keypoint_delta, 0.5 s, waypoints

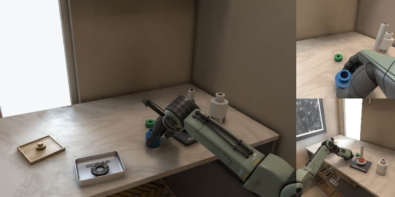R 25 517 816, -46 86 23, 45 0 89, 46, tips 19 23 148, 31 88 150, 8 88 149, -13 49 74. Base. Camera 550, 0 41 91, 100 -1 0

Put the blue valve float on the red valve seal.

R510436504507500519497500490t501518497i500491499m500490498r500502494 B500500500
